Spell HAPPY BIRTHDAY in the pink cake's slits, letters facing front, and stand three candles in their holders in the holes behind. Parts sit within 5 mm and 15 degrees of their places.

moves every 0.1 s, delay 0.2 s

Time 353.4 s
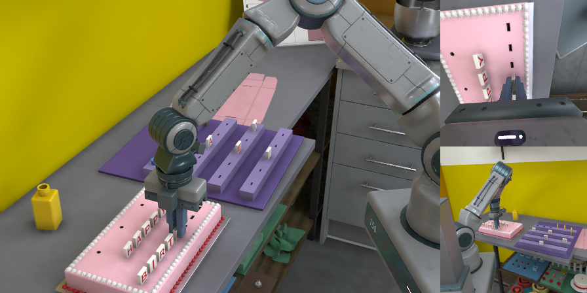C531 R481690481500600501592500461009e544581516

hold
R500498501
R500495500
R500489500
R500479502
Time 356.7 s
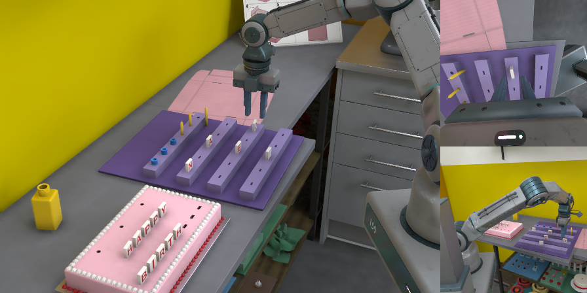C531 R524684599500600500593500462030e597595558

hold
hold
hold
R499504500
R498509500
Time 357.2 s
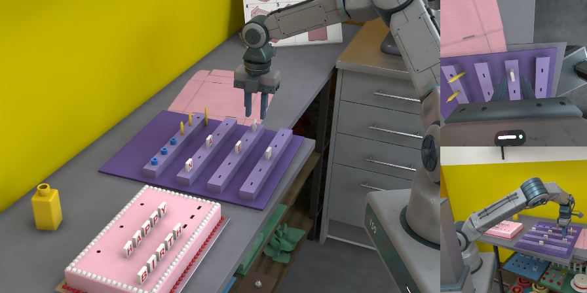C531 R524685599500600500593500462030e597595559

R498514500
R499515500
R500514500
R500511500
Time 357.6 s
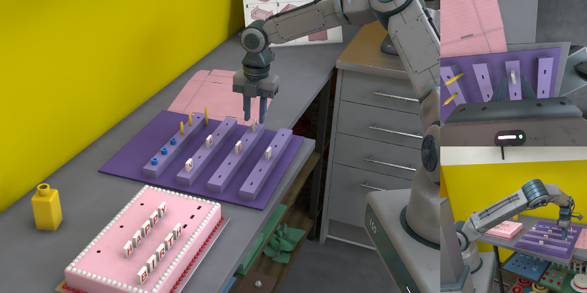C531 R524689600500600500593500462030e596597559

R500507500
hold
hold
hold
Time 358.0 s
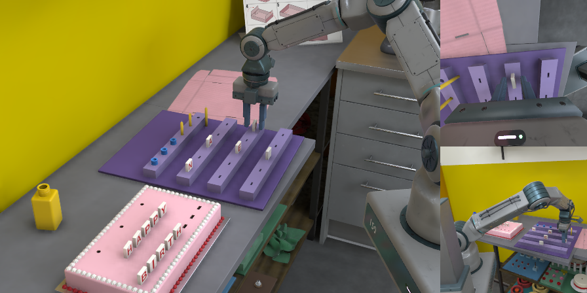C531 R524693600500600500593500462030e595599561

R500500500500499500477
hold
hold
R500500499500500500497
hold
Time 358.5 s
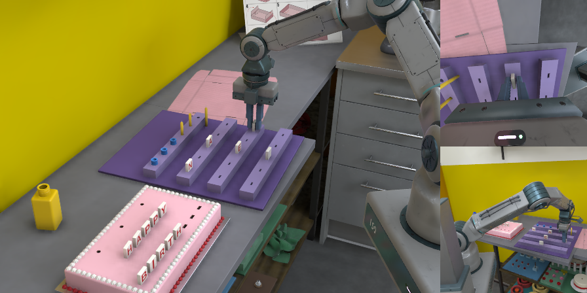C531 R524693600500600500593500463007e595600561

hold
R500497500
R500493500
R500483500
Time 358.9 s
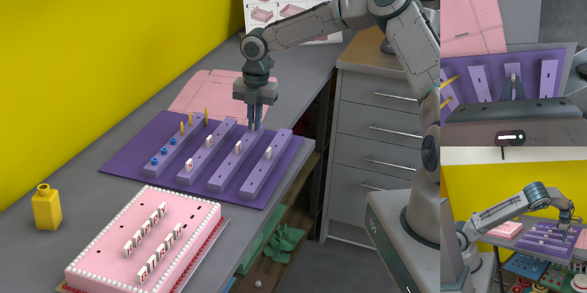C531 R524693600500600500593500463007e595600561

R500472499
R496463491500501500500
R492460477
R486465462
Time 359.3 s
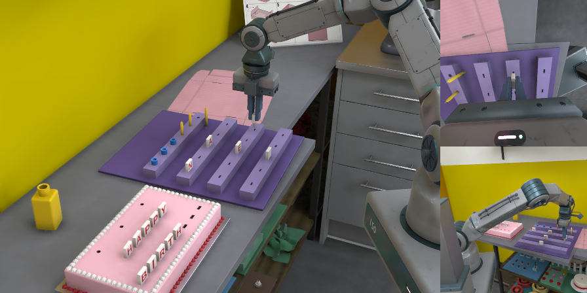C531 R524685599500600500593501463007e596596559

R483476453
R480487447
R479494445
R479497444
